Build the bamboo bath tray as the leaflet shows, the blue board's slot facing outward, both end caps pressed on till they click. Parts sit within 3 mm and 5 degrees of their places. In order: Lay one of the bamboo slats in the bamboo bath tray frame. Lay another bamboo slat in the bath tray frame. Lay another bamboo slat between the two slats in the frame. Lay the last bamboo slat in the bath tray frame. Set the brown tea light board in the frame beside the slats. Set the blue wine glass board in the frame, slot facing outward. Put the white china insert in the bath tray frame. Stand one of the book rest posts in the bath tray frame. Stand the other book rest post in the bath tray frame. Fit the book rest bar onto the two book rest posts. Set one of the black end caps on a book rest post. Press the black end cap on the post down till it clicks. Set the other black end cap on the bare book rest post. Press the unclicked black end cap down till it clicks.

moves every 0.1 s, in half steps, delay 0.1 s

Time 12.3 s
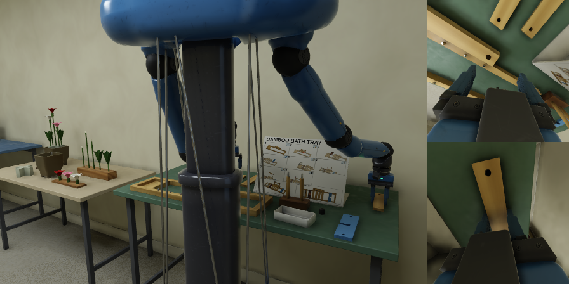C510 R680619561500600500586500450039e613539521 L518596611500600500599500485094e476555546

R472442486506504497500
R453446476509506494500
R439444470509508494500
R428444467510508496500
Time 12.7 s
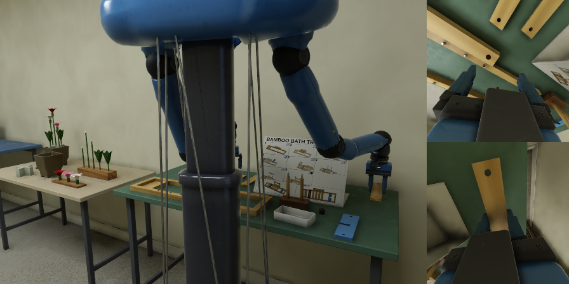C510 R674607558503600504585500447039e603548515 L518596611500600500599500485094e476555546

R421446469511508494500
R418448471510508493500
R417446476509508494500
R417444481510508496500
